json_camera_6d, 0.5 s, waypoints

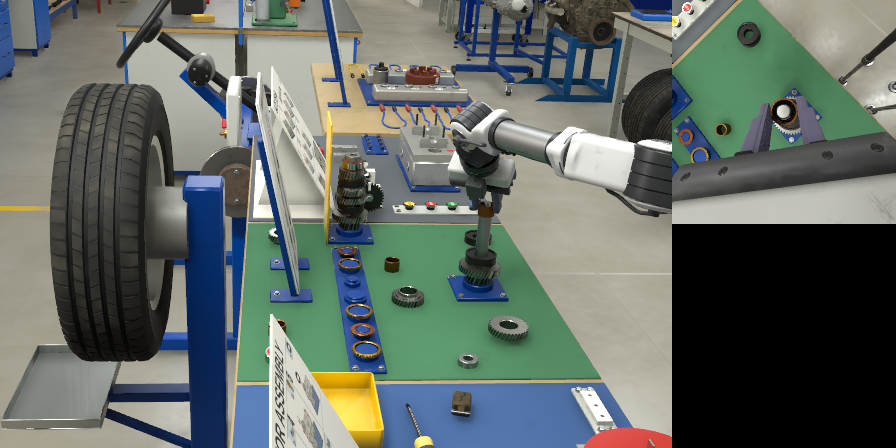R 283 -38 1594, 23 57 79, 89 20 -40, 30. Base. Camera 748, 4 -92 -38
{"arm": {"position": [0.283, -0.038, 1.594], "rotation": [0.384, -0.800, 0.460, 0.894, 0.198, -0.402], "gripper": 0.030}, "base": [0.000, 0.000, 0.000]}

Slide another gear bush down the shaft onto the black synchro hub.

{"arm": {"position": [0.281, 0.015, 1.616], "rotation": [0.384, -0.801, 0.460, 0.894, 0.198, -0.401], "gripper": 0.000}, "base": [0.000, 0.000, 0.000]}
